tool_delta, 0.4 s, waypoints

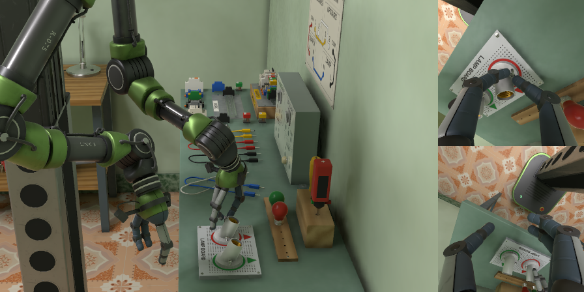R -137 791 1145, 0 100 0, -62 0 79, 56, tips 0 -37 145, 12 36 146, -12 36 147. L 33 842 1384, -7 99 -10, 71 12 69, 29, tips 0 11 145, 12 -10 147, -12 -62 150. Base. Camera 906, 1 42 91, 100 -1 0

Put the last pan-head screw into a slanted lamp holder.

R500500500500500500501t500500500i500500500m500500500 L499499508500500500499t500499500i500501499m500500500 B500500500
